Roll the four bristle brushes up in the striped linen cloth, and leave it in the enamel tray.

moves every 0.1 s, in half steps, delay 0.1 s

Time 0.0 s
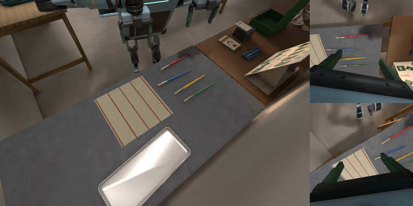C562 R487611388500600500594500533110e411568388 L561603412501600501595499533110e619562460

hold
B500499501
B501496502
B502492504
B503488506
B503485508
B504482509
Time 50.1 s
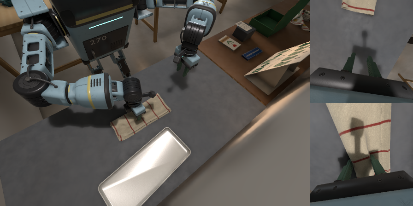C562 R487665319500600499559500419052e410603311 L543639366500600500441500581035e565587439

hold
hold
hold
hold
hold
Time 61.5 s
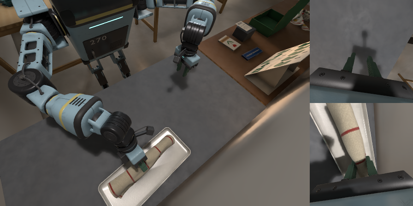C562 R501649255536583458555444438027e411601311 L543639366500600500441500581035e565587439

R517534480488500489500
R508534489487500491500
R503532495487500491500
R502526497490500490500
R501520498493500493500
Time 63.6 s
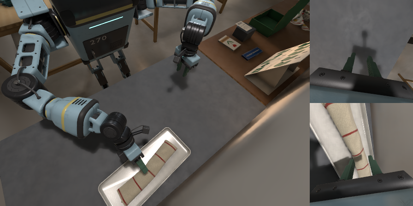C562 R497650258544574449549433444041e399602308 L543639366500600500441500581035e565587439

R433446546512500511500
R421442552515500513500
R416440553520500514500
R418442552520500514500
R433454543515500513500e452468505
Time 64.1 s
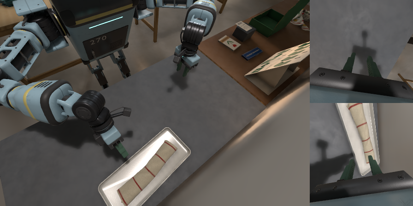C562 R477635271535584459555446436041e382593307 L543639366500600500441500581035e565587439

R451466531510500510500e467472506
R474484516
R492494504503500502500
hold
R502500501
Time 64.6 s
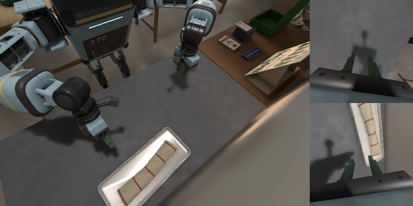C562 R470631275531588463558452434041e377589308 L543639366500600500441500581035e565587439

hold
hold
hold
hold
hold
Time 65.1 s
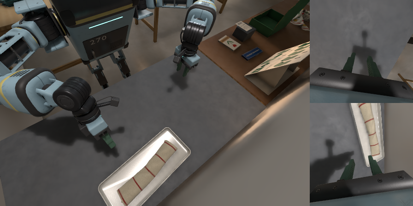C562 R470631275531588464558452434041e377589308 L543639366500600500441500581035e565587439

hold
hold
hold
hold
hold
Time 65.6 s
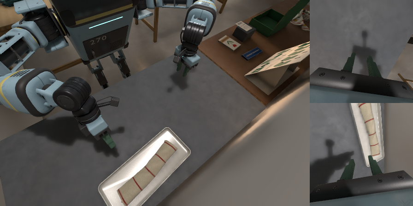C562 R470631275531588464558452434041e377589308 L543639366500600500441500581035e565587439

done
